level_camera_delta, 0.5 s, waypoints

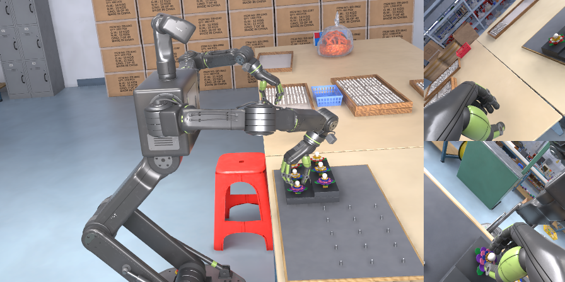R 219 741 1527, 0 100 -1, -99 0 -14, 22, tips 15 28 124, 21 65 125, 4 66 126, -13 66 122, -28 68 109. L 195 613 2049, -1 100 0, -98 -1 19, 25, tips 15 -27 125, 21 -66 125, 4 -67 125, -13 -67 122, -28 -69 109. Base. Camera 815, -3 35 94, 100 9 0

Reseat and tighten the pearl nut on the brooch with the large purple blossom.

R500500502500500500486t500509499i500493499m500495499r500489500l500489500 L500500500500500500501t500500500i500500500m500500500r500500500l500500500 B500500500
